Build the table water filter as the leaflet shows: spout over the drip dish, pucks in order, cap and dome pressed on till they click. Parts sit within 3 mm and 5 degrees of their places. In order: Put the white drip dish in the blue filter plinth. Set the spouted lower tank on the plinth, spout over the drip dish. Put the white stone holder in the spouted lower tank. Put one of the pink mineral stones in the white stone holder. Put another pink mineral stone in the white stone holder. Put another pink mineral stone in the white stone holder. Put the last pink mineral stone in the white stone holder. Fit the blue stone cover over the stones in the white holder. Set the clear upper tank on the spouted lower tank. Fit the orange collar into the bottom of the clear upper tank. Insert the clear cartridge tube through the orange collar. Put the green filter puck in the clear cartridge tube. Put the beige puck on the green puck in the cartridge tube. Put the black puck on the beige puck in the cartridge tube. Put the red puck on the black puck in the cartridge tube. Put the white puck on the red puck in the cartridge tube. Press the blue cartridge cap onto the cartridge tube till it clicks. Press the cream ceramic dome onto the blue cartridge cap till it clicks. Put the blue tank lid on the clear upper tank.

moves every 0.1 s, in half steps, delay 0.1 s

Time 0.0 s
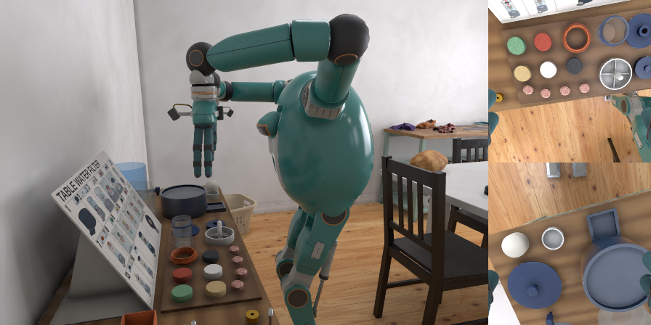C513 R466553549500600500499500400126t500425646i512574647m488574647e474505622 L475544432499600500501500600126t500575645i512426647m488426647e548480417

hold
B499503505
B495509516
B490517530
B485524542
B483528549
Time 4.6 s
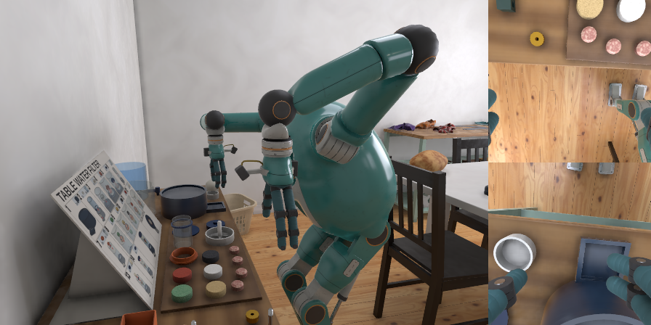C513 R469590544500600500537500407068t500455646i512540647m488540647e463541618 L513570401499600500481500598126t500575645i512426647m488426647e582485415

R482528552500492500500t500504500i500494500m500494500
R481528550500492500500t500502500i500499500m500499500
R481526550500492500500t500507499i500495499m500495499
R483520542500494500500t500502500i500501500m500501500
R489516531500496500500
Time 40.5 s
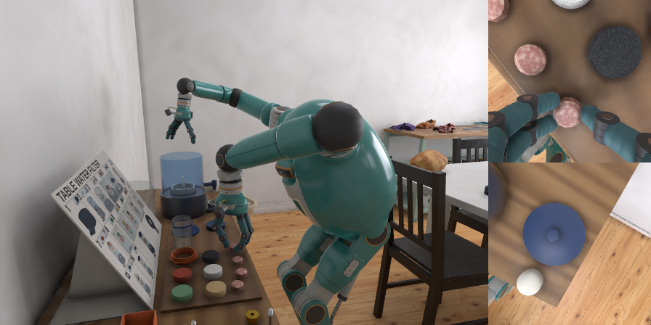C513 R428556589488599488431500573126t500406633i512593635m488593634e487513646 L487600445499600500410500543019t500518645i512483646m488482646e540520396

L459434557
L453434567
L452436569500502500500e429480536
L451438570e428474544
L451438570
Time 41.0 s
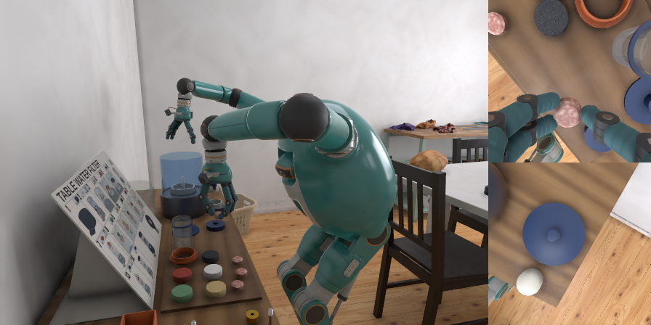C513 R428556589488599488431500573126t500406633i512593635m488593634e487513646 L476582462500600499410500544019t500518645i512483646m488482646e523515405

L451438572
L451438570
L451438570
L451440570500502500500
L451438570e449468571
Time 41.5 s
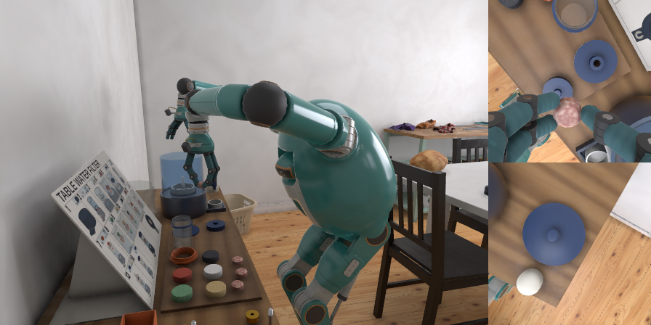C513 R428556589488599488431500573126t500406633i512593635m488593634e487513646 L463566481500600500410500544019t500518645i512483646m488482646e506509421

L451438572
L450442573
L448446574
L448450574
L447460577501502502500
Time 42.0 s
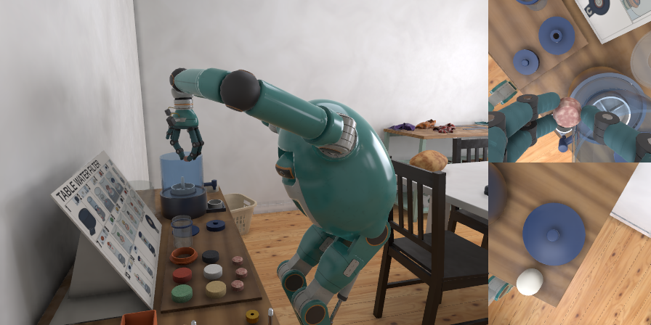C513 R428556589488599488431500573126t500406633i512593635m488593634e487513646 L449550501500600500411501545019t500518645i512483646m488482646e494503443

L447488577
L451520570
L464558552
L477588530
L488604513
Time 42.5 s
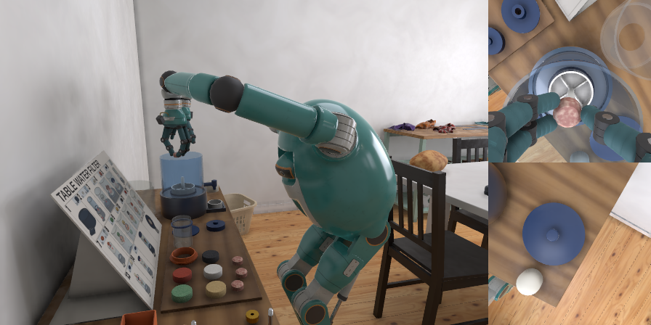C513 R428557589488599488431500573126t500406633i512593635m488593634e487513646 L438559517500600500411500545019t500518645i512483646m488482646e486509461

L496602506e487542496
L501586502
L500564500
L502534499
L500510500
